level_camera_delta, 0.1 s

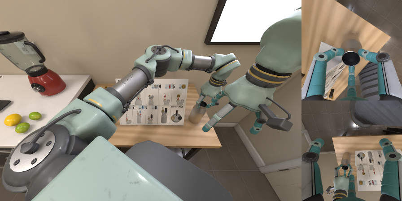R 241 282 183, 0 100 0, -84 0 54, 142, tips 0 -82 147, 71 41 147, -71 41 147. L 300 440 379, 0 100 0, 84 0 -54, 44, tips 0 27 146, 26 -15 146, -28 -17 147. Base. Head 33 47. Camera 1424, 0 73 68, 100 0 0

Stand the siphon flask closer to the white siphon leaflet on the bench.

R500500500500500500500t500500500 L499495500500500500504t500503500i502498500m498499499 B500500500
